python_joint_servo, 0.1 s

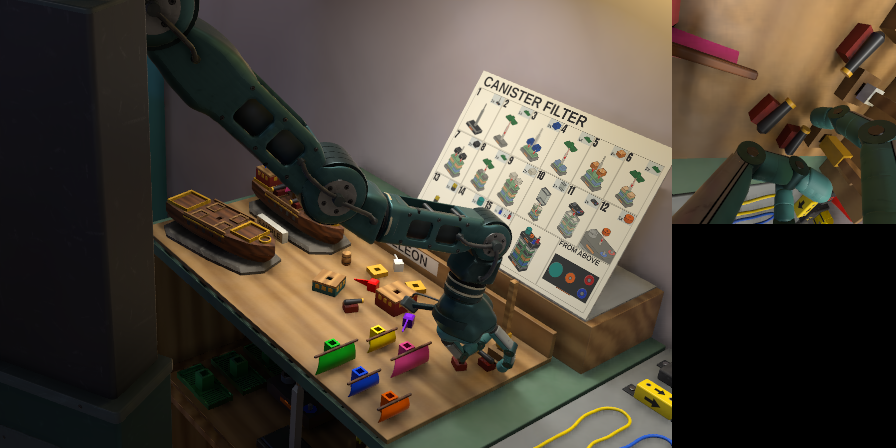R joints 50 36 39 -4 -89 -16, 411 -381 828, 35 -23 -91, 75 -50 42, 53, tips 0 30 106, 32 19 152, -32 19 152. Torso joints 791. Base. Camera -795 -590 1705, 82 32 -48, 39 -92 6
arm.servo_j([0.875, 0.628, 0.678, -0.073, -1.557, -0.278])
arm.gripper.move(0.053)
arm.move_thumb(0.000, 0.030, 0.106)
arm.move_index(0.032, 0.019, 0.152)
arm.move_middle(-0.032, 0.019, 0.152)
torso.move(0.791)
base.move(0.000, 0.000, 0.000)

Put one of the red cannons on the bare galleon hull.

arm.servo_j([0.875, 0.634, 0.653, -0.073, -1.537, -0.276])
arm.gripper.move(0.052)
arm.move_thumb(0.000, 0.030, 0.107)
arm.move_index(0.032, 0.018, 0.152)
arm.move_middle(-0.032, 0.018, 0.152)
